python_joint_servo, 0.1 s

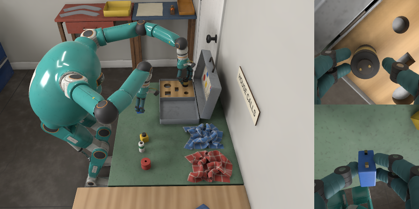R joints 110 86 -64 124 -69 98 -10, 398 -244 108, -12 -2 -99, -24 -97 5, 17, tips 0 -17 145, 12 17 146, -12 17 146. L joints 124 40 -86 61 -79 78 -88, 660 42 66, 12 -11 -99, -73 -68 -1, 41, tips 0 30 145, 12 -29 147, -12 -29 147. Torso joints 353. Base. Camera 461 -1264 1014, 1 75 -66, 100 -4 -2
right.servo_j([1.918, 1.502, -1.110, 2.161, -1.208, 1.705, -0.177])
right.gripper.move(0.017)
right.move_thumb(0.000, -0.017, 0.145)
right.move_index(0.012, 0.017, 0.146)
right.move_middle(-0.012, 0.017, 0.146)
left.servo_j([2.170, 0.689, -1.495, 1.073, -1.379, 1.357, -1.543])
left.gripper.move(0.041)
left.move_thumb(0.000, 0.030, 0.145)
left.move_index(0.012, -0.029, 0.147)
left.move_middle(-0.012, -0.029, 0.147)
torso.move(0.353)
base.move(0.000, 0.000, 0.000)

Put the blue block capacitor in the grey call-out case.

right.servo_j([1.944, 1.519, -1.098, 2.261, -1.292, 1.682, -0.007])
right.gripper.move(0.002)
right.move_thumb(0.000, -0.002, 0.139)
right.move_index(0.012, 0.006, 0.142)
right.move_middle(-0.012, 0.006, 0.142)
left.move_thumb(0.000, 0.029, 0.145)
